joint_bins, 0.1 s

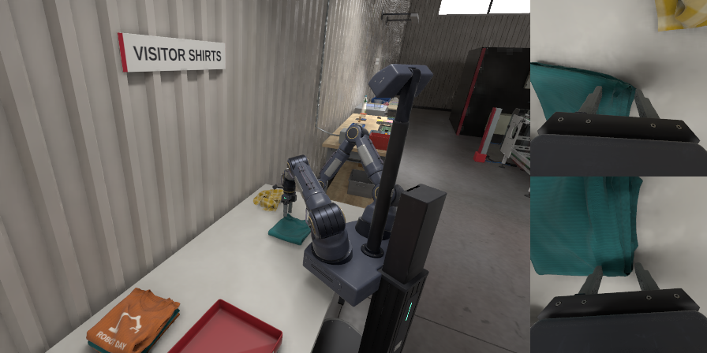R joints -1 51 3 111 -37 23 12, 421 -120 49, 0 15 -99, 43 -89 -14, 60. L joints -26 83 -4 48 -17 68 61, 556 -58 50, -12 9 -99, 43 -89 -14, 59. Torso joints 590. Base. Camera -518 937 889, 73 -56 -39, -59 -81 4

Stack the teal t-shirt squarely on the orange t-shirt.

127 130 125 128 126 124 130 138 128 129 128 128 128 127 128 138 128 128 128 128
